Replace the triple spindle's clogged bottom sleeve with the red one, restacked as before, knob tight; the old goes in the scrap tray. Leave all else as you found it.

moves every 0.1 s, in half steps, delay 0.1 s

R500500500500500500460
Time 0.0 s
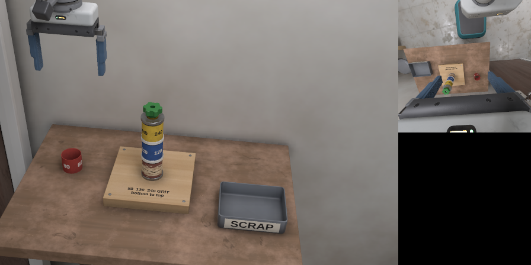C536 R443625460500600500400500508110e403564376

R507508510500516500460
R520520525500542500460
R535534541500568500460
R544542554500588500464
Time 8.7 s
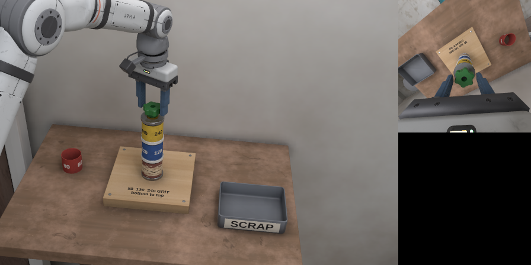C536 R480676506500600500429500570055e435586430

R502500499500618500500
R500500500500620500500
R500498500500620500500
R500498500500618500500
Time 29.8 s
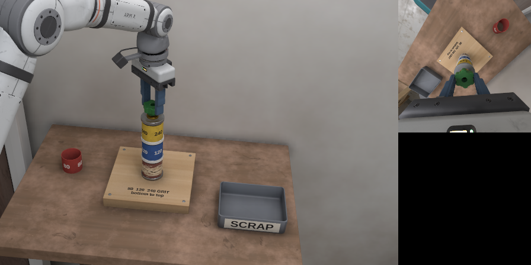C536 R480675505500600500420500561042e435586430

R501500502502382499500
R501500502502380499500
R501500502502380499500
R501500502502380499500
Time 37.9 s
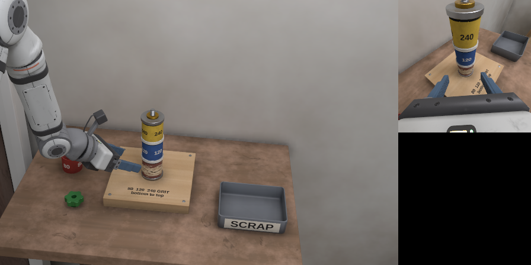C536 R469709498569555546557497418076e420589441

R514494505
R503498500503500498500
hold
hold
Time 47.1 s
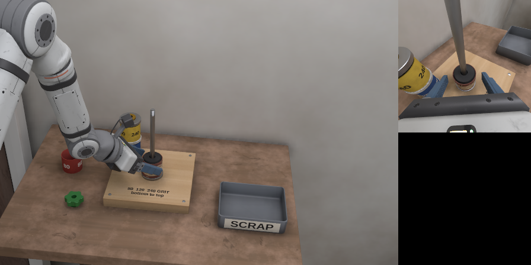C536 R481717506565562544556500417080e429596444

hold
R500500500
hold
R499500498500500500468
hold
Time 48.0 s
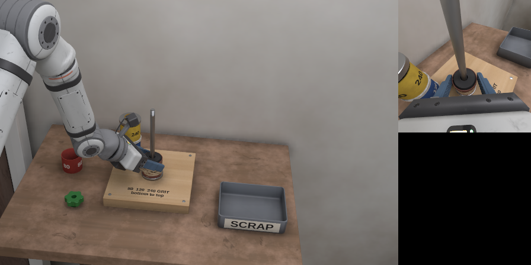C536 R482717507565562544556500417053e429596445

hold
hold
R500476500
R500452500
R499440498
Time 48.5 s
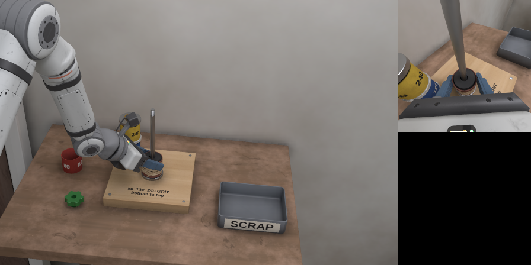C536 R482714507565562544556500417053e428593442

R499438498
R500432500
R502424499
R502412499
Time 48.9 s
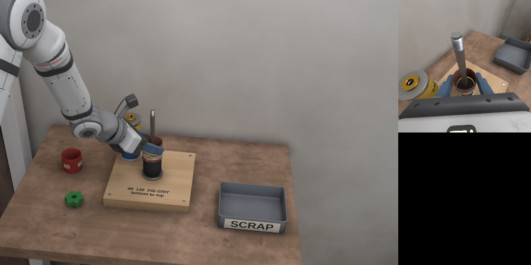C536 R482700507565562544556500417053e424584432

R500400500500502500500
R500394500
R500392500
R506394498
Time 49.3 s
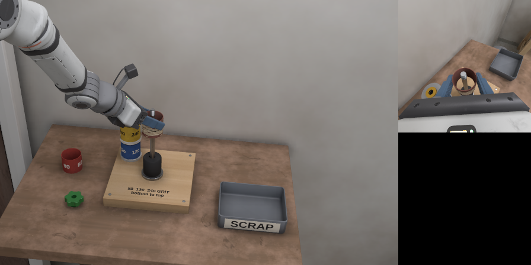C536 R482678507565562544556500417053e419575418

R517402493500502500500
R551438478500510500500
R583474465500518500500
R599496460500522500500
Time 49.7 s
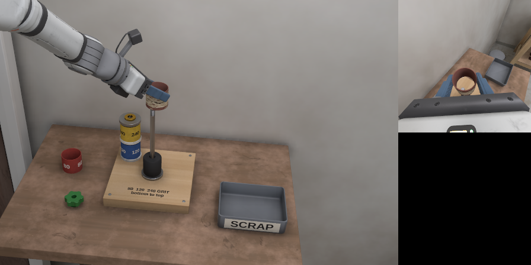C536 R489661503567562541552501414053e419572410

R602500456499524498500
R600502454499522498500
R602504456500522500500
R600506457500522500500
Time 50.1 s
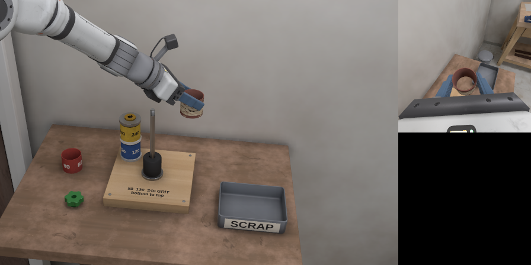C536 R514662493574562527535500406053e427574412

R598508458499522498500
R595518458499522498500
R594530459500522500500
R585548463502518499500
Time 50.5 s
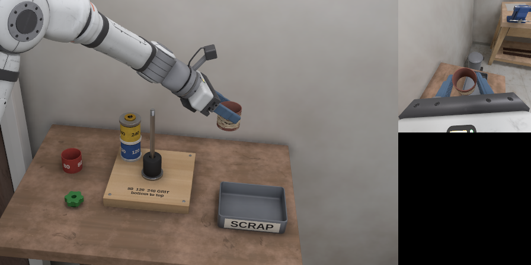C536 R533665485577562516521500402053e438579416

R571566468502516499500
R551584478499512498500
R531596488
R514604495500502500500
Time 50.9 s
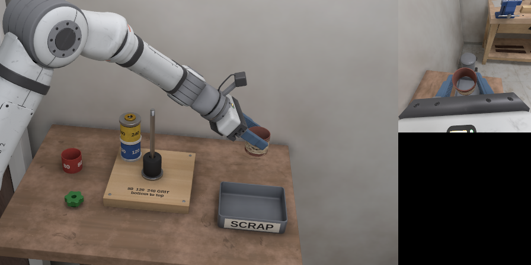C536 R546681479578562508510500401053e449589423

R503604498
R499602498
R499596498
R500576500
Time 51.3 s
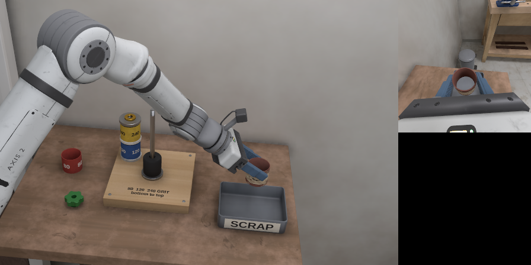C536 R547703478578562508510500400053e457600430

R500552500
R498524501
R499506498
hold
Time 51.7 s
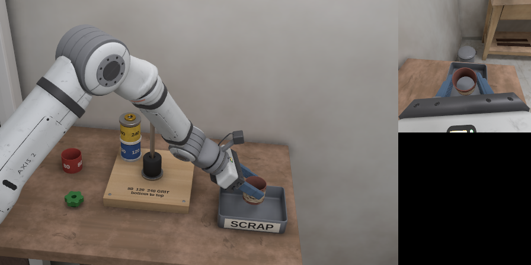C536 R547712478578562508510500400053e459604432

R500500500
R500504500
R500524500
R501546502
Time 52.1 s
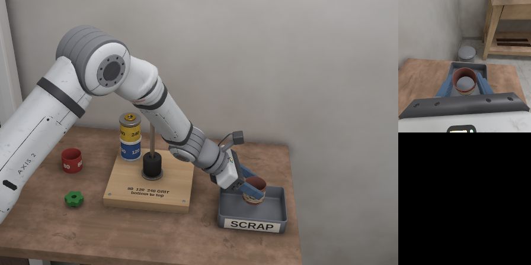C536 R547713478578562508510500401053e460605433

R502550503
R501542502
R500530500
R500524500
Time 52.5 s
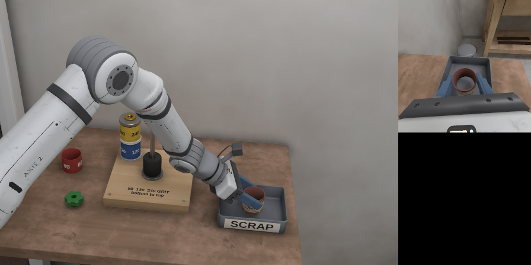C536 R548723478578562508510500400053e463612436

R500512500
hold
hold
hold
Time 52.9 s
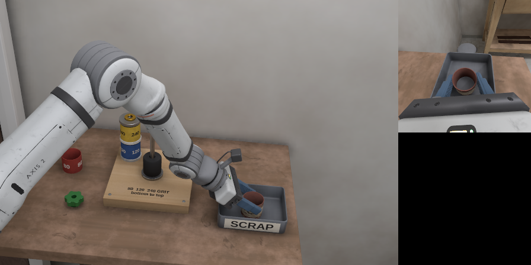C536 R548726478578562508510500401053e464613437

R500500500500500500515
hold
hold
hold
hold
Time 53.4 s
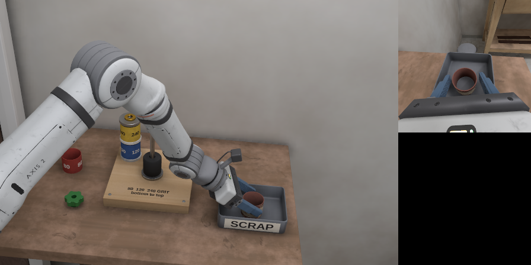C536 R548726478578562508510500401068e464613437

hold
R494472499
R483444497500500500510
R458430501
R436438504
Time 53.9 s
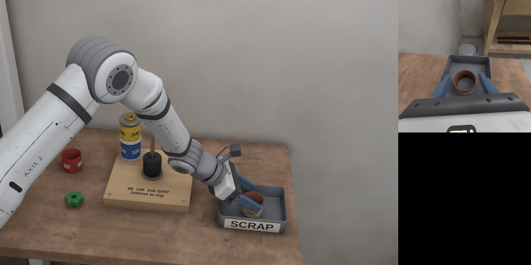C536 R545718478578562508510500401073e459605434

R414460511
R399480511
R395490512
R396490514
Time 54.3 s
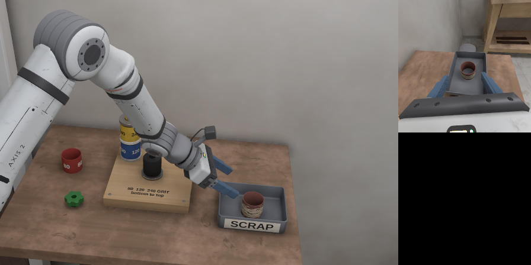C536 R526710480578562508510500401078e446596435

R395492512
R393492513
R395490515
R396490516
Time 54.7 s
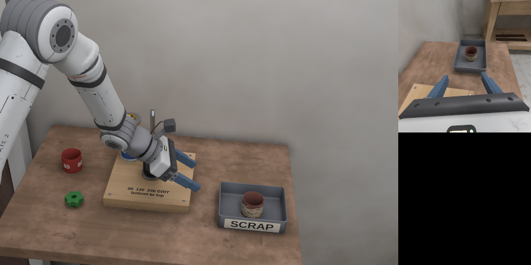C536 R503708483578562508510500401078e433591437

R396490516
R396490516
R396486521
R398488527
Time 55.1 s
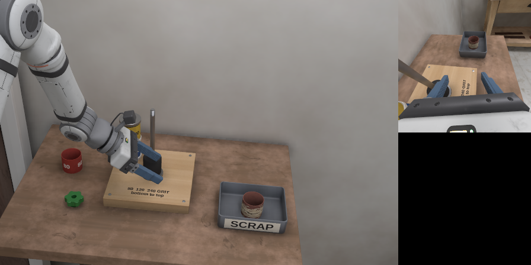C536 R480706487578562508510500401078e419588439

R401496534500498500500
R403504540
R404512545
R405518546
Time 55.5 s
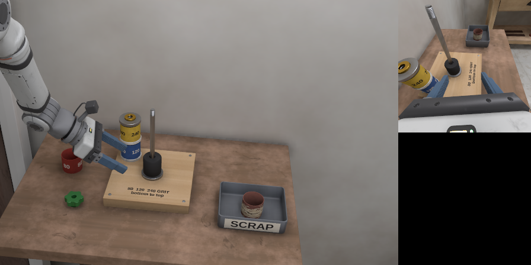C536 R458705495579561509511500401078e406590443

R408520547
R408522547
R409526549
R409526549
